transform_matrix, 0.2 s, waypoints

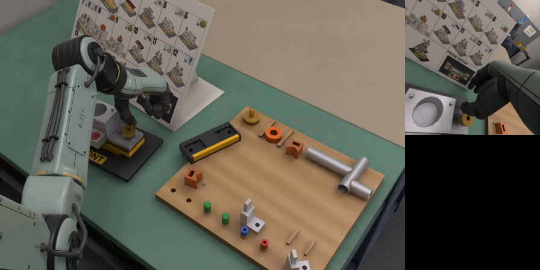R 665 126 93, 0 0 -100, 88 -47 0, 37, tips 25 29 149, 30 86 150, 8 86 150, -13 49 80. Base. Camera 15 -265 819, 64 25 -73, 35 -93 -1
matrix: 0.470 0.883 0.003 0.665 0.883 -0.470 -0.001 0.126 0.001 0.004 -1.000 0.093; gripper: 0.037; thumb: 0.025 0.029 0.149; index: 0.030 0.086 0.150; middle: 0.008 0.086 0.150; ring: -0.013 0.049 0.080
base: 0.000 0.000 0.000

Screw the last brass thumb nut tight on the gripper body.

matrix: 0.469 0.883 0.001 0.651 0.883 -0.469 -0.001 0.114 0.000 0.002 -1.000 0.092; gripper: 0.038; thumb: 0.017 0.028 0.148
base: 0.000 0.000 -0.001
